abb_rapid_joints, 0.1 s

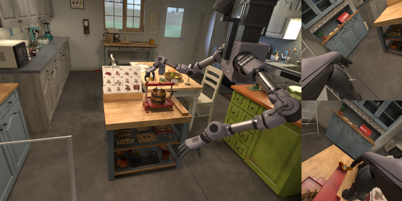R joints 40 24 65 40 -74 -33, 652 -432 1053, 2 1 -100, 92 38 2, 41, tips 15 10 125, 24 87 126, 5 44 74, -11 40 66, -27 37 60. L joints -48 67 111 12 -24 56, 332 483 951, 0 0 -100, -100 0 0, 96, tips 15 12 123, 26 -105 124, 5 -106 125, -16 -106 122, -40 -102 103. Torso joints 604. Base. Camera 537 1291 1653, 4 -90 -43, -99 -8 7
T_ROB_R: MoveAbsJ [39.9,24.3,65.2,39.9,-74.3,-32.5], vmax, fine, tool0;
T_ROB_R: g_MoveTo 40.9;
T_ROB_R: Set_thumb [15.0,9.5,124.6];
T_ROB_R: Set_index [24.2,87.2,125.5];
T_ROB_R: Set_middle [5.0,43.7,74.2];
T_ROB_R: Set_ring [-11.3,39.9,65.9];
T_ROB_R: Set_little [-27.0,37.4,59.6];
T_ROB_L: MoveAbsJ [-48.0,67.2,111.3,11.6,-23.6,56.5], vmax, fine, tool0;
T_ROB_L: g_MoveTo 96.0;
T_ROB_L: Set_thumb [15.0,12.0,123.1];
T_ROB_L: Set_index [25.9,-105.4,124.4];
T_ROB_L: Set_middle [5.0,-106.2,125.3];
T_ROB_L: Set_ring [-16.1,-106.3,121.7];
T_ROB_L: Set_little [-39.7,-102.0,103.2];
Set_torso [604.0];
Set_base [0.0,0.0,0.0];

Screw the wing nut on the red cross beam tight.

T_ROB_R: MoveAbsJ [34.7,26.9,72.4,42.3,-75.4,-29.8], vmax, fine, tool0;
T_ROB_R: g_MoveTo 40.0;
T_ROB_R: Set_thumb [15.0,8.8,124.5];
T_ROB_R: Set_index [24.2,84.2,125.5];
T_ROB_R: Set_middle [5.0,43.7,74.3];
T_ROB_R: Set_ring [-11.5,40.0,65.6];
T_ROB_R: Set_little [-27.1,37.7,59.3];
T_ROB_L: MoveAbsJ [-48.2,67.3,111.2,11.4,-23.5,56.8], vmax, fine, tool0;
